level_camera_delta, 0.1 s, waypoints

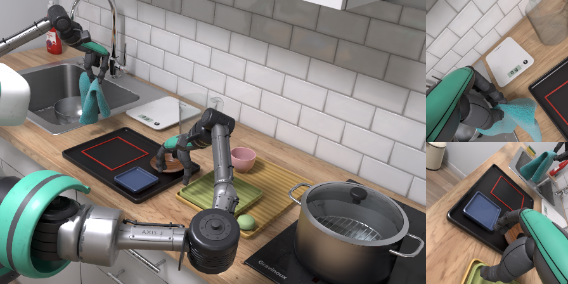R -42 713 1110, -4 100 4, -77 -5 63, 68, tips 15 5 125, 24 88 126, 6 89 125, -10 41 66, -21 39 59. L -299 594 1418, 0 100 0, -72 0 -70, 2, tips 9 -34 124, 23 -49 125, 5 -54 125, -10 -43 56, -22 -42 51. Base. Camera 779, 4 48 88, 100 -8 0

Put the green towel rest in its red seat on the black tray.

R552499485502500502479t500512500i500489500m500488500r500500499l500501499 L500501500500500500498t508476492i497509496m500512494r500500500l501501501 B500500500
